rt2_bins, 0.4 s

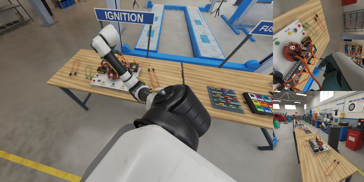R 507 -427 356, 3 -65 -76, 93 29 -21, 38, tips 14 10 124, 14 82 125, 6 44 74, -10 40 66, -21 39 60. Base. Head -52 55. Camera 37 -60 736, 35 -45 -82, -79 -61 0

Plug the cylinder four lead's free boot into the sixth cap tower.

0 128 128 128 128 128 128 153 128 128 128 128 128 128 128 128 128 128 128 128 128 128 128 123 139 128 128 128
